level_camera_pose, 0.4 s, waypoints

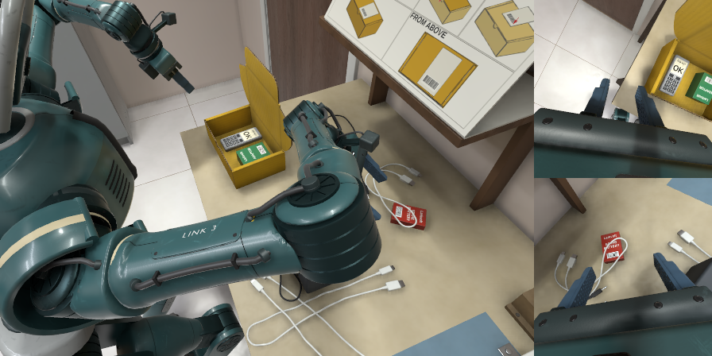R 171 539 411, 65 72 -23, -33 0 -94, 88. L -250 484 754, 34 91 26, 60 0 -80, 40. Base. Camera 624, -6 75 66, 100 8 0
R543635353565572477467500406088 L438621438534591526560500420040 B500500500

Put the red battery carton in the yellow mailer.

R561646353565572476466500406088 L438621439
